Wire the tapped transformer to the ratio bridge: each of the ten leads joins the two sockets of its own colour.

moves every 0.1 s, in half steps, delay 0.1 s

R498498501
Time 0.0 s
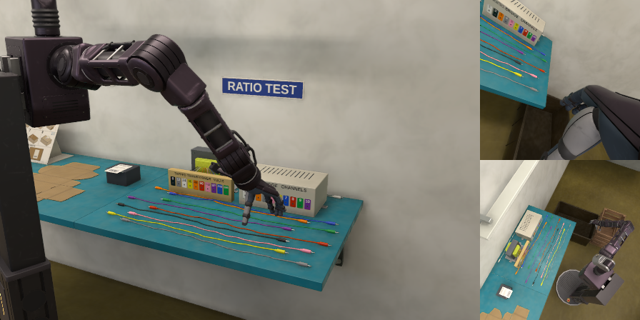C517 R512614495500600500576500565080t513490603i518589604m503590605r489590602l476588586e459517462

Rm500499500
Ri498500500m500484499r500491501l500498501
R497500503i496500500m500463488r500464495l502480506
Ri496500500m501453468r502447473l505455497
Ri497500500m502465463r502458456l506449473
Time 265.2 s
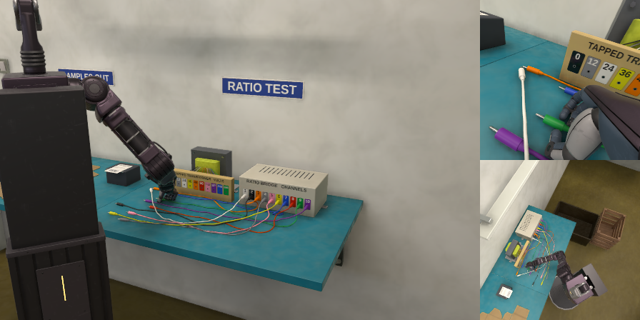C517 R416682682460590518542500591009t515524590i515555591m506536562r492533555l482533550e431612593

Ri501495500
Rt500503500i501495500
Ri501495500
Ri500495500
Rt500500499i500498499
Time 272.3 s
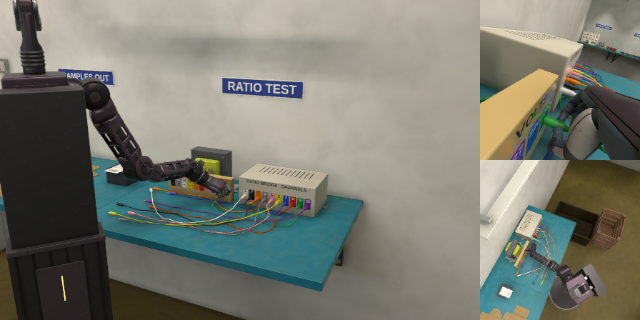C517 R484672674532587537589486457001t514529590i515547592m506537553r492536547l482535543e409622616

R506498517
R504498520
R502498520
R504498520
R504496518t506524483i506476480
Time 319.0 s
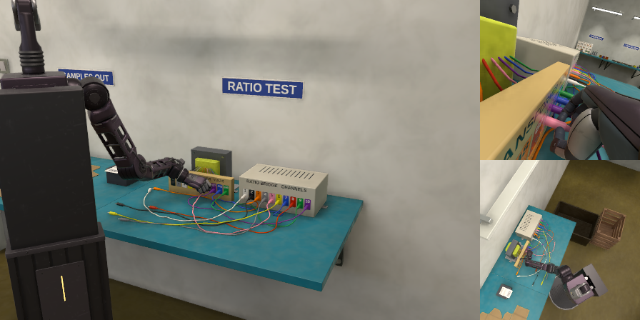C517 R464672684540586533586477455000t512530589i515548592m506537553r491536547l481535543e402622620

R504496511
R501496510
hold
R501498510
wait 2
Rt503513493i503486492
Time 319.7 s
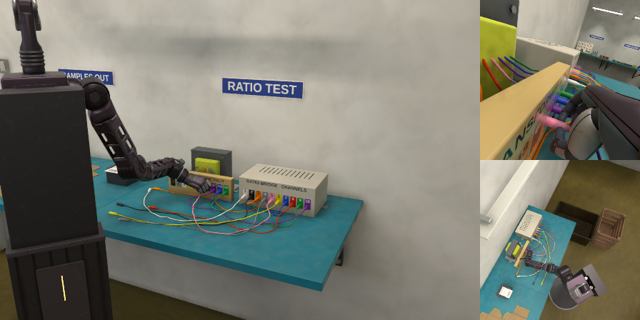C517 R464672684540586533587477455000t512530590i515547592m506537553r491536547l481535543e402623619

Rt499500500i500499500
Rt500498500i500502500
R501498508t501496500i500504500
Rt502494501i499507499m500500502r500500501l500500501
Rt502495500i499507499m500500505r500497503l501498504
Rt502498501i499504500r500499503l500499503
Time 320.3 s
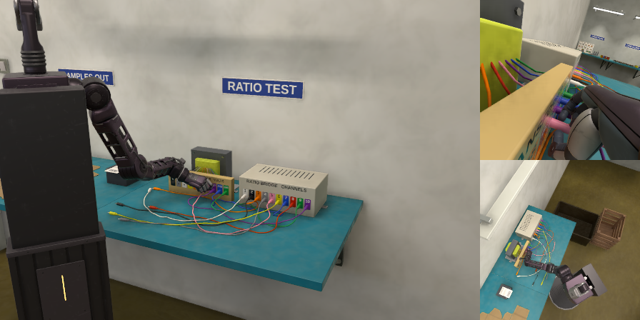C517 R464672686539586534587477456008t512524590i515553592m506537554r492536548l481535543e402622620

Ri500501500m499500505r500499505l501498504
R497490497t501501500i500499500m499500504r500499504l500499503
R496476493m500499504r500499504l501499503
R487460485499494503500r500500502
R477448474497484503500r500500502
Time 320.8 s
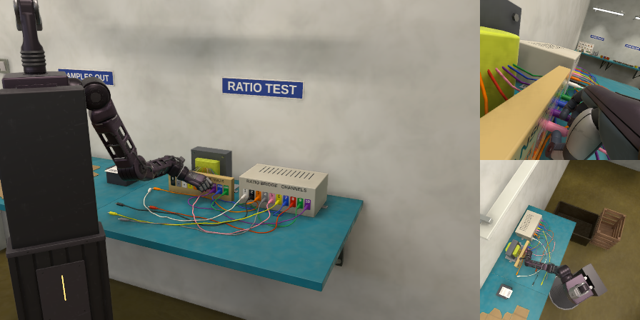C517 R463668684539586534587478457009t514524590i514555591m505536562r492534555l482533549e402624617

R467450469496474506500r500500501l500500501
R462464468494466506500
R460478473494462508500
R458484476494460508500
R458486476494458508500
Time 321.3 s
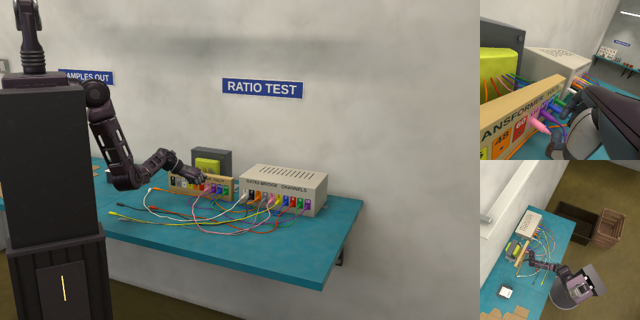C517 R454660678524589538597482483009t514524590i514555591m506536562r492534555l482533550e402627599

R458488474494458506500
R460492473494458506500
R460494475496458506500
R460496475496458506500e544476433
R458498476497458505500e549470436
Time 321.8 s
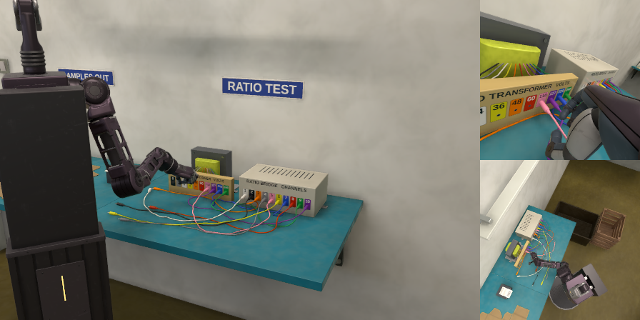C517 R444658671505592539597486518009t514524590i514555591m506536562r492534555l482533550e408624582

R458498476497458505500
R459500478498458507500
R459502478498458507500
R459506478497458505500
R459510478497458505500
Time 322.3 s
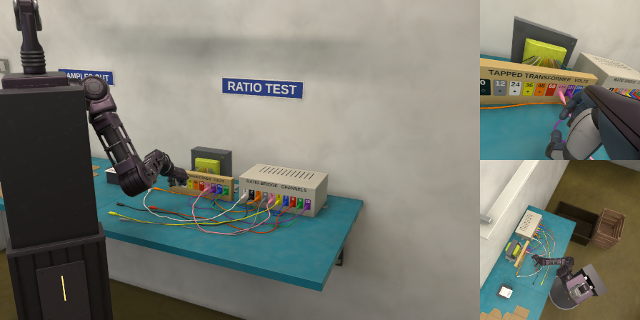C517 R434658666488593536585491551009t514524590i514555591m506536562r492534555l482533550e418616570

R459514478498458507500
R459522478498458507500
R461530477498458507500
R459538478499458509500
R460544479499458511500
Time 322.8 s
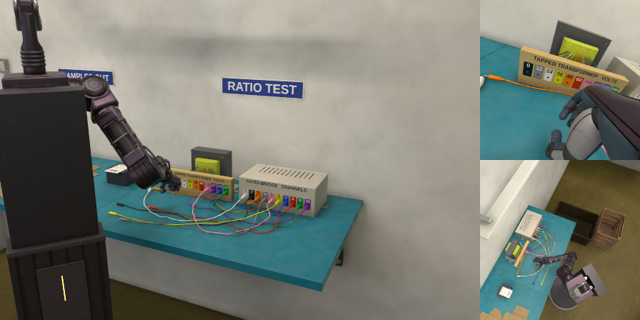C517 R424664660472592527563496578009t514524590i514555591m506536562r492534555l482533550e428606565

R462546481499462511500
R470540485499470509500
R477528488499478504500
R488514495
hold
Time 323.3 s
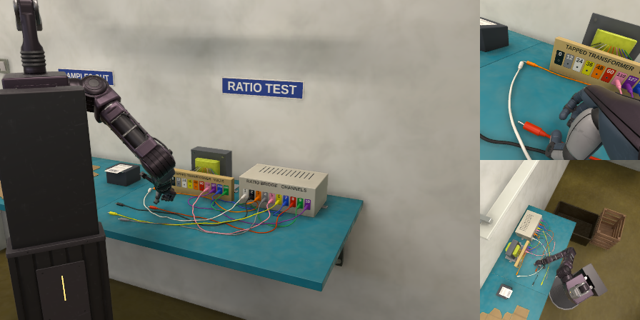C517 R418672656461590519544500590009t514524590i514555591m506536562r492534555l482533550e435601568

R498500501
hold
R498502501
R497512505
R495526510500498500500
R495536510
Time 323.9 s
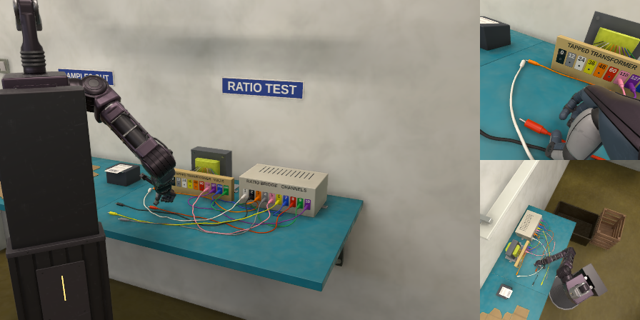C517 R418675656461590519543500590009t514524590i514555591m506536562r492534555l482533550e435602570

R494538508
R493530511500502500500
R487518519500506500500
R485508524500510500500
R480504523500512500500
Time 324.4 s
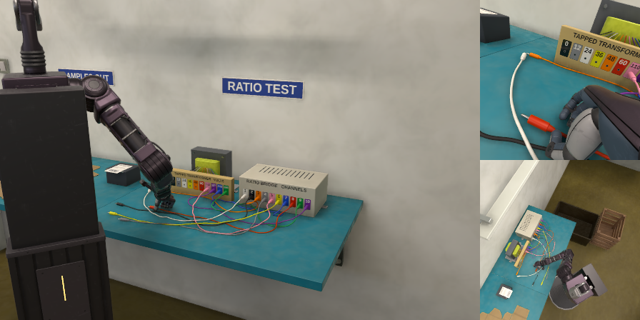C517 R416681660461590520546500589009t514524590i514555591m506536562r492534555l482533550e431608573

R482506516500510500500
R482508510500506500500
R489508504
hold
Rt501500501
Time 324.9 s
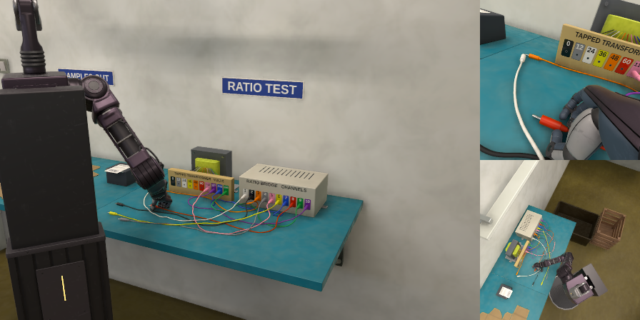C517 R413682662462590522550500587008t514524589i515555591m506536562r492534555l482533550e426612573

Rt501499502
hold
Rt501504501i501496501
hold
R494504502i500495500
R494502502499498498500i500495500
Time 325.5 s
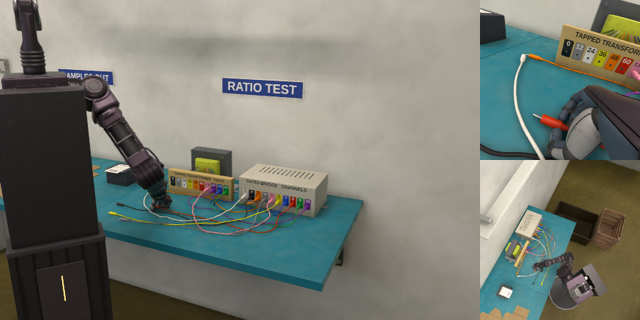C517 R413682662462590522550500587004t515527590i515552592m506536562r492534555l482533550e426612573

R494500502500496500500i500495500
R494500500500496500500t500497500i500499500
R496494499498500501500t500501498i501498498r500500499l500500499e511492503
R497482497498504501500t500505497i501495496m500500498r500500497l501500498
R501470497498512501500i501495497m500500497
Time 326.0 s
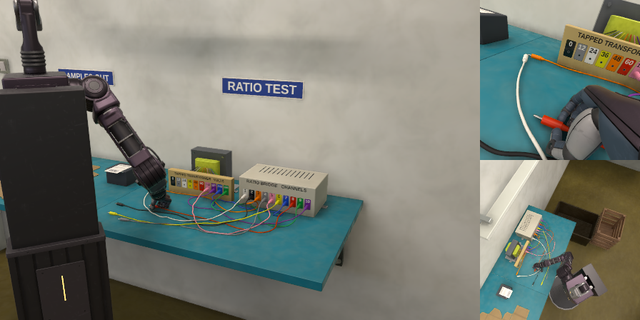C517 R412681662461590521549501587002t515527589i516548591m506536562r492534554l482533549e428611574

R508466498497522503500t500503500i500497500l501500498
R514466498495530504500m500500497r500500498l500500498
R521470500497536503500i501497499m500500497r500500498l500500498
R528478501497538503500t501504498i501495498r500500498l500500498
R533484506499540503500m500500497r500500498
